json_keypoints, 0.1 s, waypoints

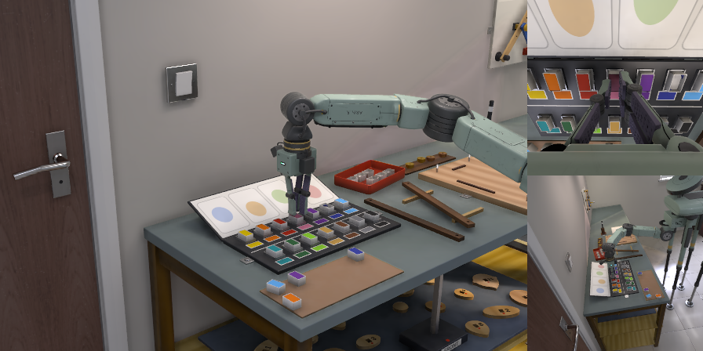R 738 330 42, 0 0 -100, 9 -100 0, 12. Base. Camera -502 1251 685, 78 -52 -34, -56 -83 -1
{"arm": {"points": [738.0, 330.1, 161.9, 736.6, 346.3, 42.0, 739.4, 314.5, 41.9]}, "base": [0.0, 0.0, 0.000]}

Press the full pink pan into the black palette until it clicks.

{"arm": {"points": [737.5, 330.3, 158.4, 736.5, 346.3, 38.4, 739.5, 314.5, 38.4]}, "base": [-0.5, 0.2, 0.000]}
